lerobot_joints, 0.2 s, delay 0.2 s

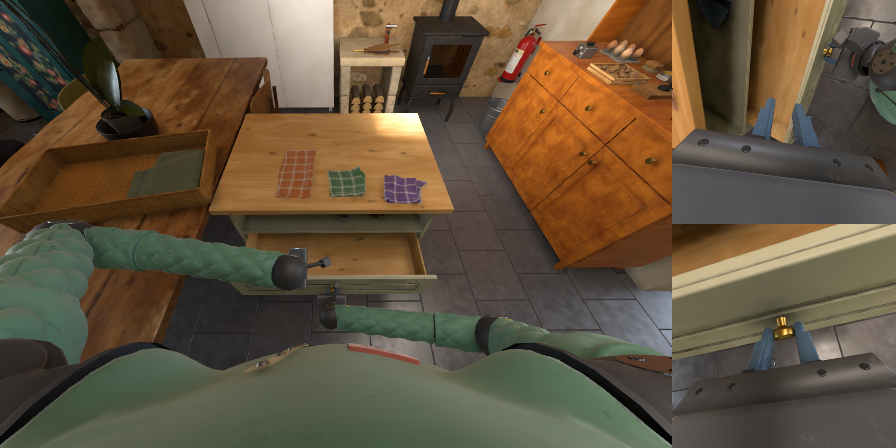R joints 18 25 -86 95 -25 -71 95, 470 17 465, 67 -1 -74, -1 -100 0, 29. L joints 52 46 -102 138 14 -87 8, 452 108 779, 48 -4 -88, -88 0 -48, 26. Torso joints 734. Base. Head 0 55. Camera 132 2 1482, 57 0 -82, 0 -100 0
{"right_j1.pos": 17.8, "right_j2.pos": 25.1, "right_j3.pos": -85.7, "right_j4.pos": 95.3, "right_j5.pos": -24.5, "right_j6.pos": -70.7, "right_j7.pos": 94.9, "right_grip.pos": 27, "left_j1.pos": 52.2, "left_j2.pos": 46.3, "left_j3.pos": -102.1, "left_j4.pos": 138.3, "left_j5.pos": 13.6, "left_j6.pos": -87.3, "left_j7.pos": 8.3, "left_grip.pos": 23, "t1.pos": 733.9, "forward.pos": 0.0, "left.pos": 0.0, "turn_left.pos": 0.0, "pan.pos": 0.1, "tilt.pos": 54.9}

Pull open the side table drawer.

{"right_j1.pos": 14.7, "right_j2.pos": 25.7, "right_j3.pos": -86.2, "right_j4.pos": 97.7, "right_j5.pos": -27.5, "right_j6.pos": -72.4, "right_j7.pos": 95.5, "right_grip.pos": 0, "left_j1.pos": 52.1, "left_j2.pos": 46.3, "left_j3.pos": -102.1, "left_j4.pos": 138.2, "left_j5.pos": 13.6, "left_j6.pos": -87.3, "left_j7.pos": 8.3, "left_grip.pos": 23, "t1.pos": 734.2, "forward.pos": 0.0, "left.pos": 0.0, "turn_left.pos": 0.0, "pan.pos": 0.1, "tilt.pos": 54.9}
